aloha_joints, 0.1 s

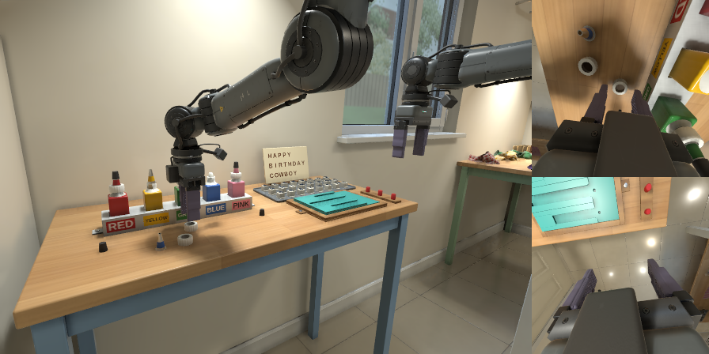R joints -38 -1 2 131 -2 -94 0, 219 -250 180, 0 0 -100, 0 -100 0, 94. L joints 6 -7 10 75 38 -77 41, 430 297 45, 0 0 -100, 100 -4 0, 45. Torso joints 691. Base. Camera -165 485 269, 81 -55 -22, -56 -83 2
[0.107, -0.126, 0.176, 1.304, 0.665, -1.341, 0.711, 0.48, -0.660, -0.023, 0.027, 2.294, -0.028, -1.634, -0.007, 1.00, 0.691, 0.000, 0.000, 0.000]

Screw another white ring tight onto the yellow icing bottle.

[0.123, -0.143, 0.219, 1.251, 0.630, -1.290, 0.713, 0.48, -0.660, -0.023, 0.027, 2.294, -0.028, -1.634, -0.008, 1.00, 0.691, 0.000, 0.000, 0.000]
